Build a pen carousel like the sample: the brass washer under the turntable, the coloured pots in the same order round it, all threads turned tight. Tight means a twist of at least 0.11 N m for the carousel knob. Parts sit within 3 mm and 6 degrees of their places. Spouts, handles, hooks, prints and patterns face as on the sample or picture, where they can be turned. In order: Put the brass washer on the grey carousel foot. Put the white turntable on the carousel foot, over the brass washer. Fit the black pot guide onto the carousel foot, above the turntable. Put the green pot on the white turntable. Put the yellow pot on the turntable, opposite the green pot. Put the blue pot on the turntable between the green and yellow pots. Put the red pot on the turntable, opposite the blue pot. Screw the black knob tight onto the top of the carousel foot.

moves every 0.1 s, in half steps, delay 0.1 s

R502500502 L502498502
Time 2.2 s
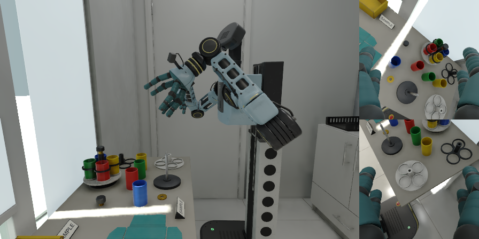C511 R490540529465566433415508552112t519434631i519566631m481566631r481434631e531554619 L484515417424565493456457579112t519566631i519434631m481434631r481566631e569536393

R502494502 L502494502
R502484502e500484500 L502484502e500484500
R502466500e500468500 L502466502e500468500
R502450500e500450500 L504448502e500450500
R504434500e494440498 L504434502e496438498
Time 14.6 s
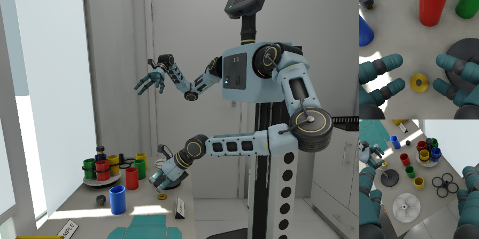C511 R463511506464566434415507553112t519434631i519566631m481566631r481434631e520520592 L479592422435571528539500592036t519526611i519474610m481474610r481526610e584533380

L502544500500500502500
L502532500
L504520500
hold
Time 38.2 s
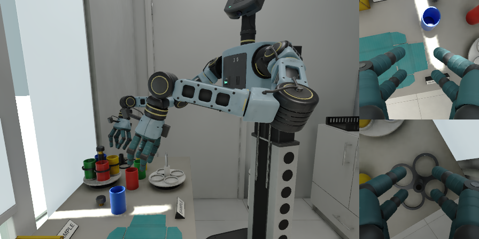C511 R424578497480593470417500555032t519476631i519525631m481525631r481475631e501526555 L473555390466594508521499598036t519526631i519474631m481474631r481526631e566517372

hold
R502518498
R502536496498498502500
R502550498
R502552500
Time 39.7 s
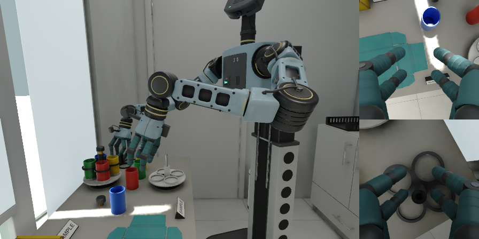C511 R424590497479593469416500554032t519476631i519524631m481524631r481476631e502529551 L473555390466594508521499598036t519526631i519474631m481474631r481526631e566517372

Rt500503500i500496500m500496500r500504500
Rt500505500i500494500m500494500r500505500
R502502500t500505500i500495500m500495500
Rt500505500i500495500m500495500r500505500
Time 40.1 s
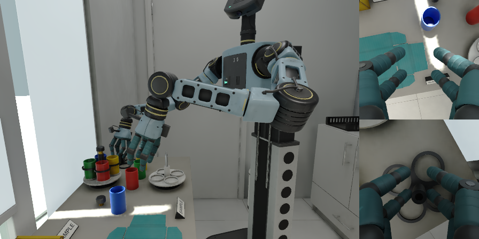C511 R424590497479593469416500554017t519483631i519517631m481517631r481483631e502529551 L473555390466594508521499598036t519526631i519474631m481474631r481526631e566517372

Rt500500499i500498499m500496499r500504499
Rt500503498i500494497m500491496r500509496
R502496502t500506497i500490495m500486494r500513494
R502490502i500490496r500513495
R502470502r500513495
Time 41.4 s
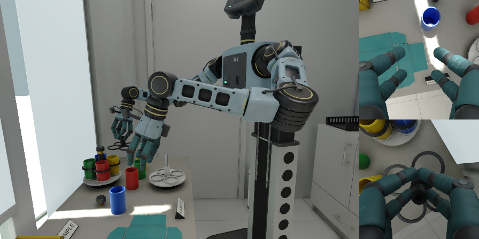C511 R430565492479593469417499556000t519491628i519505627m481516631r481484631e501525557 L473555390466594508521499598036t519526631i519474631m481474631r481526631e566517372

R609464405500506498500
R611472405500508498500
R611472405500508500500
R611472405498508500500
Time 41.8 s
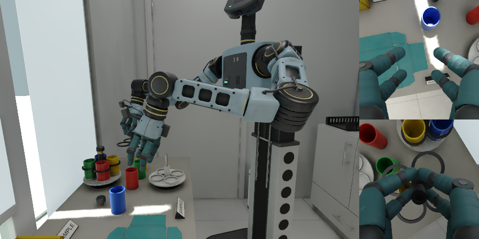C511 R446558477478593470419500559000t519491628i519505627m481516631r481484631e502528553 L473555390466594508521499598036t519526631i519474631m481474631r481526631e566517372

R611472405498508500500e506512438
R611472405498508498500e504508432
R611472405500506498500
R606478409500506498500
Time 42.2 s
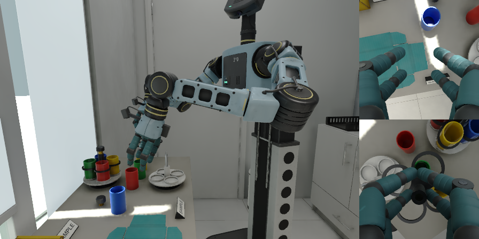C511 R464554462476593471422500563000t519491628i519505627m481516631r481484631e503531544 L473555390466594508521499598036t519526631i519474631m481474631r481526631e566517372

R600486415500506500500
R584502430500506500500
R559518452
R535526475
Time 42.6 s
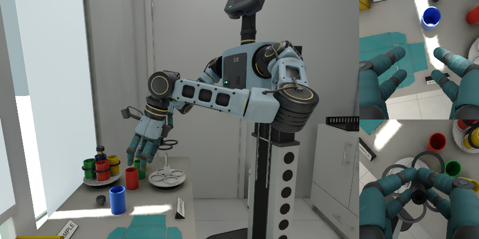C511 R480551447475593472425500566000t519491628i519505627m481516631r481484631e506532531 L473555390466594508521499598036t519526631i519474631m481474631r481526631e566517372

hold
hold
hold
hold
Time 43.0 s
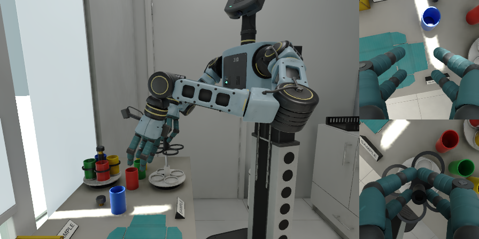C511 R484555444475593473425500566000t519491628i519505627m481516631r481484631e508533529 L473555390466594508521499598036t519526631i519474631m481474631r481526631e566517372

hold
R502508502
R502516502498500502500
R502524504
R502526504
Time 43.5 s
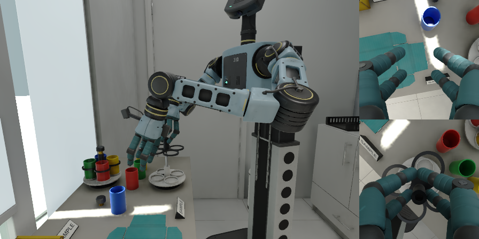C511 R484556444475593472425500566000t519491628i519505627m481516631r481484631e508534529 L473555390466594508521499598036t519526631i519474631m481474631r481526631e566517372

R502532504
R502538502
R502552502
R502562502e510510512
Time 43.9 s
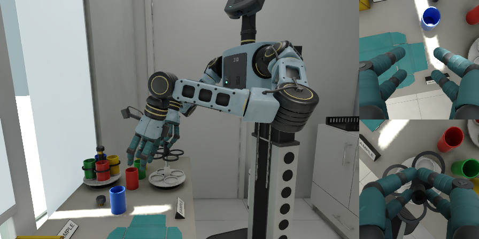C511 R484561444475593472425500566000t519491628i519505627m481516631r481484631e510535531 L473555390466594508521499598036t519526631i519474631m481474631r481526631e566517372

R502560502
R502546502
R504528502
hold
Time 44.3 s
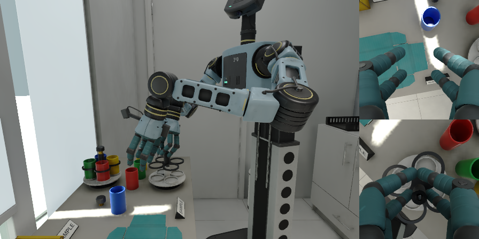C511 R484570444475593472425499566000t519491628i519505627m481516631r481484631e511537533 L473555390466594508521499598036t519526631i519474631m481474631r481526631e566517372

hold
R502500502
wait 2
Rt500499500i500501500m500489496r500510496 Lt500510500i500489500m500490500r500510500
R502500502t500493502i500509502m500497498r500502498
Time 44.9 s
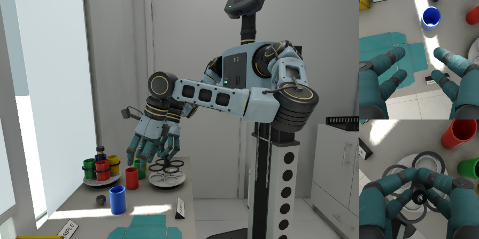C511 R484572444475593472425500566000t519491628i519505627m481516631r481485631e512538533 L473555390466594508521499598036t519526631i519474631m481474631r481526631e566517372

Rt500486503i500518504m500506500r500493500 Li500491500
R502498502t500485502i500520503m500509500r500490500
R502496502i500515502m500510500r500489500
R500490502t500495500i500508501m500506500r500493500
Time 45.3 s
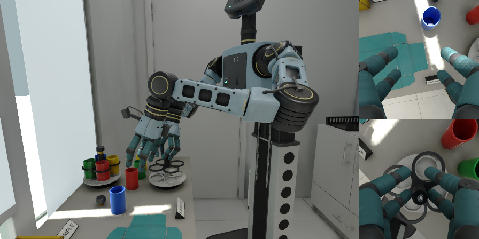C511 R484572444475593472425500566023t519479631i519518630m481520631r481480631e512538533 L473555390466594508521499598055t519536631i519464631m481465631r481535631e566517372

R500468502r500497500 Lm500499500
R500442504 L500500508
R500412516 L495504530
R495394532500502500500 L486510558
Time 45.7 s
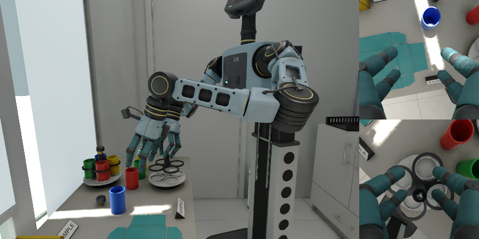C511 R484568444475593472425500566035t519474631i519526631m481526631r481474631e511537532 L473555390466594508521499598056t519536631i519464631m481464631r481536631e566517372

R488404564500510500500e475482525 L478516589
R484428594500518500500e483492552 L471520613500500502500
R479460617500524500500e494502578 L469522627
R479486629502524500500 L469524633
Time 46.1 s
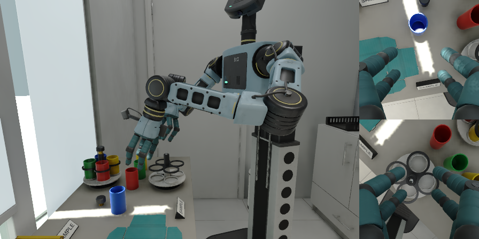C511 R483553451474592472428500569035t519474631i519526631m481526631r481474631e508534536 L470558401466594508521499598056t519536631i519464631m481464631r481536631e560520376

R476500635502524498500 L469524633500502502500e440532566
R476508635502524498500 L469526633e440530572
R476510637502526500500 L467524633500502504500e442526577
R476510637502526500500 L467524633e442520579
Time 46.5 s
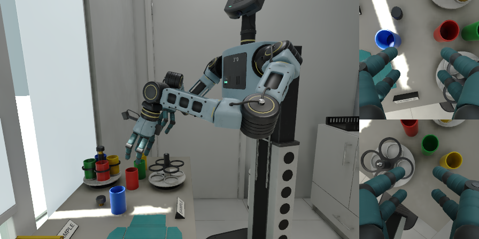C511 R478552472471593476437501578035t519474631i519526631m481526631r481474631e509536552 L464562422466594508522499598056t519536631i519464631m481464631r481536631e551525386

R476510637502526500500 L469524633e444516583
R476508637502524500500 L469526631e448510587
R479508633502522500500 L469526625e452506587
R479508625502520500500 L471528617502502504500e458502585
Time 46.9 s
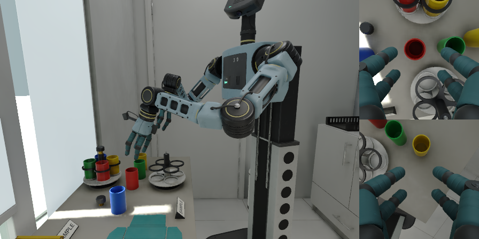C511 R474553494468593480449501586035t519474631i519526631m481526631r481474631e515535570 L458566443465593508522500598056t519536631i519464631m481464631r481536631e542528399

R483508604502518500500 L480530591
R488504580502516500500 L486530564
R493502548 L495524532
hold
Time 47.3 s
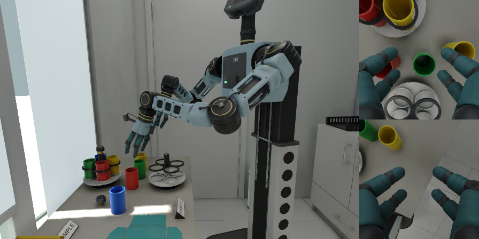C511 R470555512466593484458501591035t519474631i519526631m481526631r481474631e523531584 L453571460464593509523500597056t519536631i519464631m481464631r481536631e536528411

L502504502
hold
hold
L502516500498500500500
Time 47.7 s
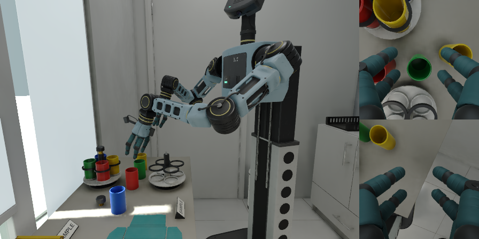C511 R470555515466593485460500592035t519474631i519526631m481526631r481474631e524530586 L453573462464593509523499597056t519536631i519464631m481464631r481536631e536528412

L502534500
L502548500
L502548500
L502540500
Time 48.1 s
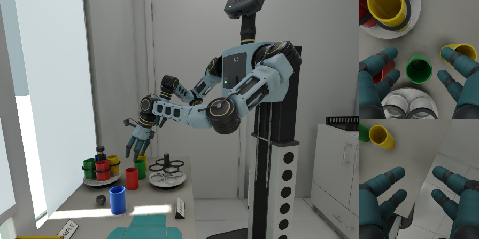C511 R470555515466593485460500592035t519474631i519526631m481526631r481474631e524530586 L453577462464593508523500597056t519536631i519464631m481464631r481536631e536529413

L502532498
hold
hold
hold
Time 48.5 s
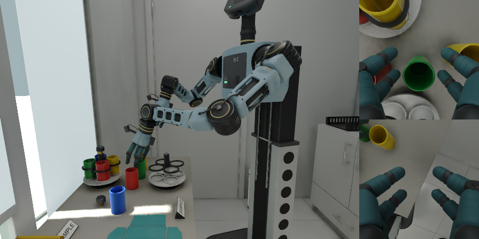C511 R470555515466593485460500592035t519474631i519526631m481526631r481474631e524530586 L453583462464593508523500597056t519536631i519464631m481464631r481536631e536530414

hold
L502500500t500494500i500506500m500506500r500494500
Lt500488500i500512500m500512500r500488500
L502502500t500488500i500512500m500512500r500488500
Lt500489500i500512500m500512500r500488500
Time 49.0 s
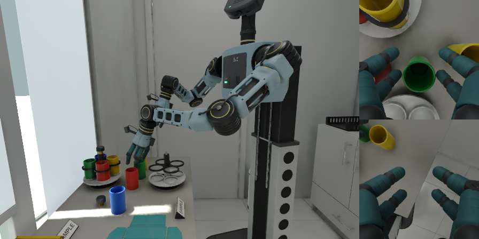C511 R470555515466593485460500592035t519474631i519526631m481526631r481474631e524530586 L453583462464593508523500597047t519531631i519468631m481468631r481532631e537530414

L504502498t500501500i500501500m500504499r500496500
Lt500500499i500504498m500509497r500491498
Lt500498498i500506497m500514496r500487496
L502500498
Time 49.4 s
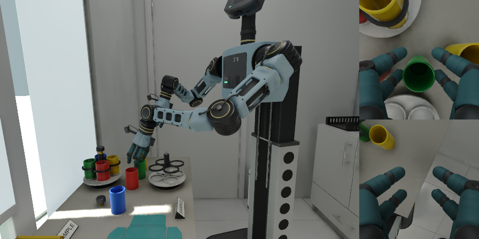C511 R470555515466593485460500592035t519474631i519526631m481526631r481474631e524530586 L453584462464593508523500597032t519525631i519476631m481470632r481529632e537530414

L502494498
L502484498t500499500
L504462496i500501500
L508438494
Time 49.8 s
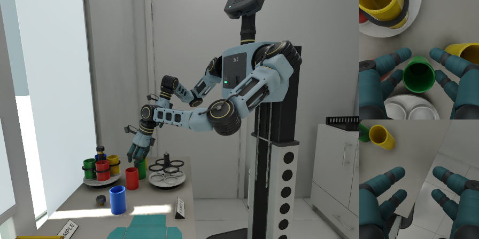C511 R470555515466593485460500592035t519474631i519526631m481526631r481474631e524530586 L453583462464593508523500597022t519521629i519482628m481470631r481529631e537530414

L520416483e501490472
L533402471e509492458
L549400455
L564406442
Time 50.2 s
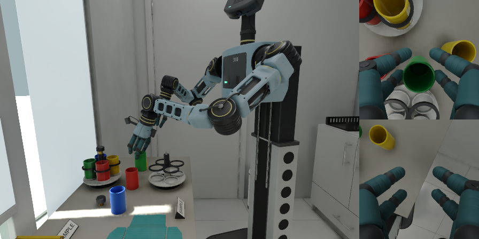C511 R470555515466593485460500592035t519474631i519526631m481526631r481474631e524530586 L455572460463593508523500597022t519521629i519483628m481470631r481529631e537529410

L574418434500500500500
L578432430
L572458436
L559484446
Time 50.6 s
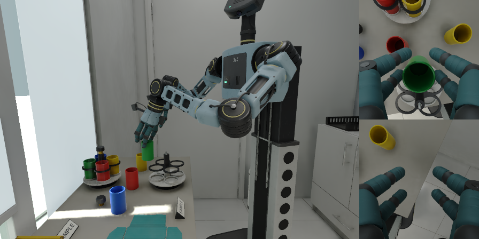C511 R470555515466593485460500592035t519474631i519526631m481526631r481474631e524530586 L465558450463592509523500597022t519521629i519483628m481470631r481529631e542528398

L541510463
L525526479
L512524490
L506516496
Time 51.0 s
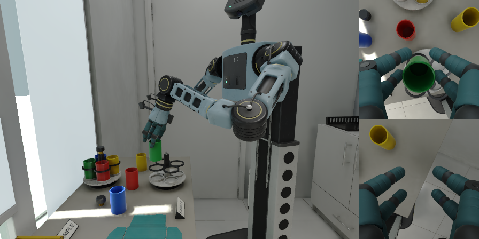C511 R470555515466593485460500592035t519474631i519526631m481526631r481474631e524530586 L473557443463592509523500597022t519521629i519483628m481470631r481529631e549528391

hold
hold
hold
hold
hold
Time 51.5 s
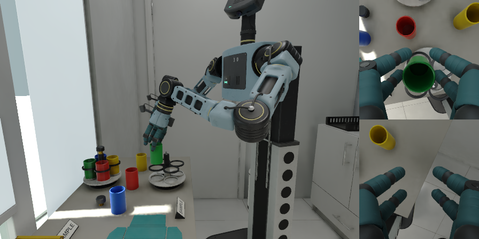C511 R470555515466593485460500592035t519474631i519526631m481526631r481474631e524530586 L473559443463593508523500597022t519521629i519483628m481470631r481529631e550529391

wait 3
L500510502
L500522502e504510510
L500532502
L500536502
L502544500500500500500
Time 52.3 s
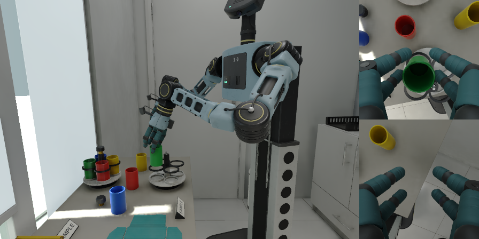C511 R470555515466593485460500592035t519474631i519526631m481526631r481474631e524530586 L473562443463593508523500597022t519521629i519483628m481470631r481529631e551530391

L502550500
L502552500
L502550500
L502542500
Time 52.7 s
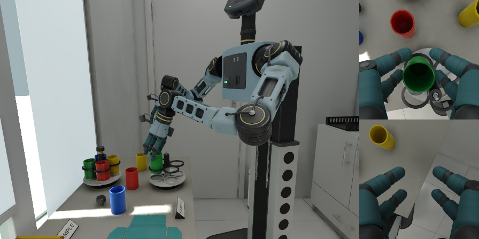C511 R470555515466593485460500592035t519474631i519526631m481526631r481474631e524530586 L473570443464593508523500597022t519521629i519483628m481470631r481529631e552532392

L504534500
L504522500
hold
hold
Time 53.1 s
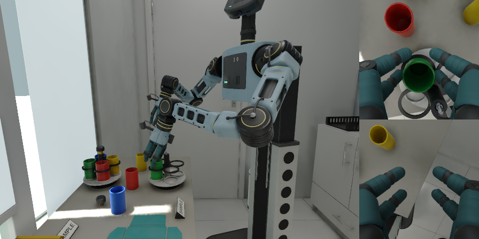C511 R470555515466593485460500592035t519474631i519526631m481526631r481474631e524530586 L473576444464593508523500597022t519521629i519483628m481470631r481529631e554533393

hold
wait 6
Rt500494500i500506500m500505500r500495500
R502502496t500489500i500511500m500510500r500490500 Lt500503501i500496501m500509498r500492498
R495512480500492500500 Lt500510502i500488503m500501500r500500499
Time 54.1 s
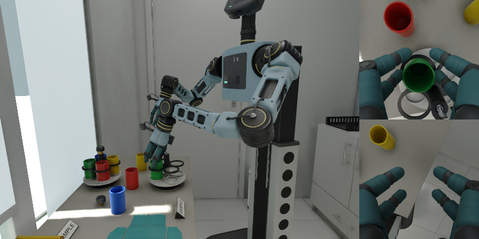C511 R470555515466593485460500592040t519471631i519528631m481528631r481472631e524530586 L473576444464593508523500597022t519521629i519483628m481470631r481529631e554533393

R487524458502484498500 Lt500514502i500482503m500494500r500506500
R476540433504474496500 L502496498t500512501i500484502m500493500r500507500
R468550413504468494500 L502490498m500493500r500507501
R465556403504464494500 L502468498t500503500m500496500r500504500
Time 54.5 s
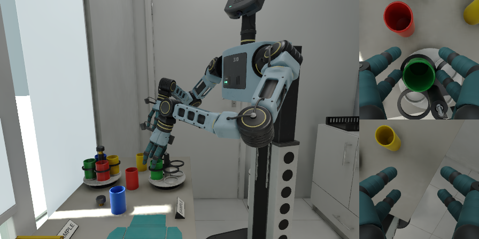C511 R467559508469594484452499588056t519463631i519536631m481536631r481464631e521532582 L473576444464593508523500597051t519534631i519467631m481466631r481534631e554533393

R465558399504462494500 L500442496
R467558403502464494500 L494412484e480478491
R470556413502468494500 L489396466500498500500e478472485
R478552433502474496500 L478406437500490500500
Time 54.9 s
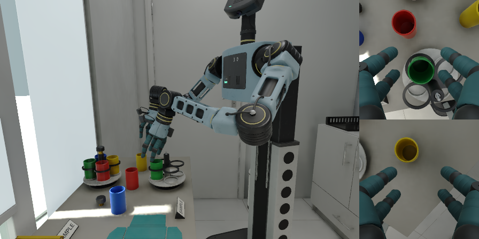C511 R461569492476595481436500577057t519463631i519536631m481536631r481464631e514535568 L473567442463593508523500597056t519536631i519464631m481463631r481537631e552531392

R485542456502480498500 L466428409500484500500
R493528476500486500500 L459456389500478500500
L455476379500478500500
L455490375500480500500
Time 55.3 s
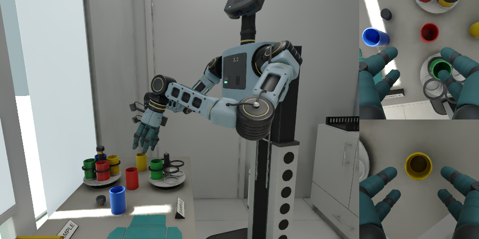C511 R459576485480596479428500569057t519463631i519536631m481536631r481464631e511536560 L467556428463593506514500599056t519536631i519464631m481463631r481537631e551526387

L455494381498482500500
L463496397498484500500
L472498421498486500500
L483498452500490502500
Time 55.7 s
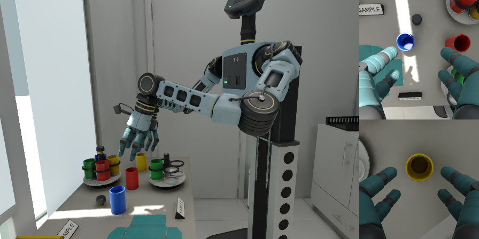C511 R459576485480596479427500568057t519463631i519536631m481536631r481464631e511536560 L460555409463593502504500600056t519536631i519464631m481463631r481537631e551522384

hold
hold
hold
hold
hold
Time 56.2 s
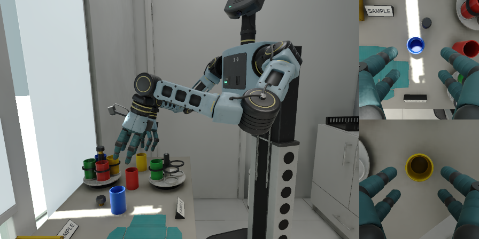C511 R459576485480596479427500568057t519463631i519536631m481536631r481464631e511536560 L458555405462593501501500600056t519536631i519464631m481463631r481537631e551521383

hold
L502498504
hold
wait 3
R500516500
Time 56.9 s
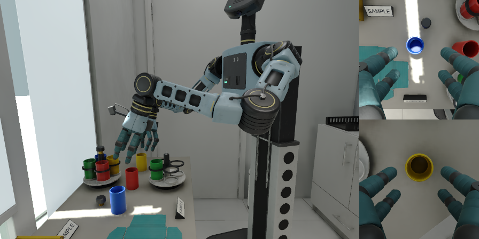C511 R459576485480596479427500568057t519463631i519536631m481536631r481464631e511536560 L458555405462593501501500600056t519536631i519464631m481463631r481537631e551521383

R500534500
R500548500
R500550500
R502542500
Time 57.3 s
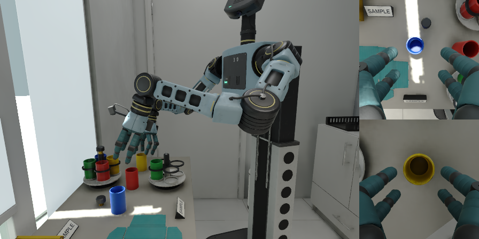C511 R459581485481596479427500568057t519463631i519536631m481536631r481464631e512537559 L458555405462593501501500600056t519536631i519464631m481463631r481537631e551521383

R502532502
hold
R502508502
hold
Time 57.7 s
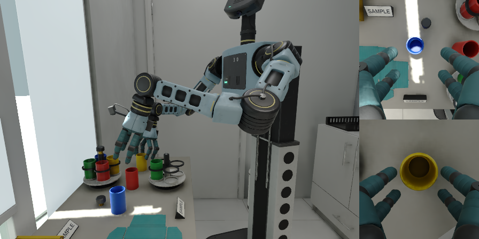C511 R459586485481596479427500568057t519463631i519536631m481536631r481464631e514538559 L458555405462593501501500600056t519536631i519464631m481463631r481537631e551521383

hold
hold
R502500500t500506500i500494500m500494500r500506500
Rt500512500i500488500m500488500r500512500
R502502500t500512500i500488500m500488500
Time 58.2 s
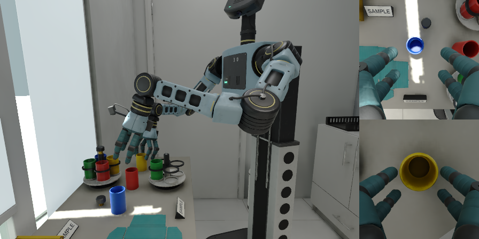C511 R459587484480596479427500568052t519466631i519534631m481534631r481466631e514538559 L458555405462593501501500600056t519536631i519464631m481463631r481537631e551521383

Rt500512500i500488500m500488500r500512500
R502502502t500501500i500495499m500499500r500501500
R500504502t500504498i500489497m500496498r500504498
R500504502t500507498i500484496m500493497r500506498
